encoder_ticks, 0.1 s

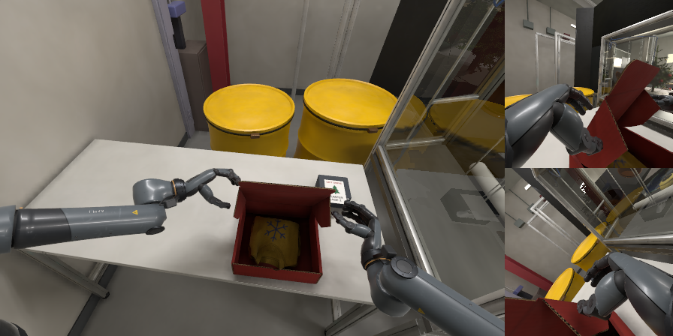R joints -6 64 -34 126 136 38 8, 512 -203 230, 71 70 -14, 68 -72 -13, 36, tips 17 20 123, 26 73 125, 6 73 125, -15 73 121. L joints 39 75 -78 111 45 21 60, 524 118 246, 0 -78 -62, -86 32 -41, 57, tips 16 -10 124, 27 -83 125, 6 -83 125, -16 -84 121. Torso joints 813. Base. Head 7 46. Camera 130 10 769, 69 8 -72, 12 -99 0
1975,2772,1661,3476,3591,2479,2143,36,17,20,123,26,73,125,6,73,125,-15,73,121,2488,2905,1155,3305,2564,2282,2727,57,16,-10,124,27,-83,125,6,-83,125,-16,-84,121,813,0,0,2048,2126,2569

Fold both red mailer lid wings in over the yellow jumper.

1977,2768,1660,3477,3588,2482,2141,36,17,20,123,26,73,125,6,73,125,-15,73,121,2549,2899,1099,3289,2505,2291,2760,57,16,-10,124,27,-83,125,6,-84,125,-16,-83,121,813,0,0,2048,2125,2570
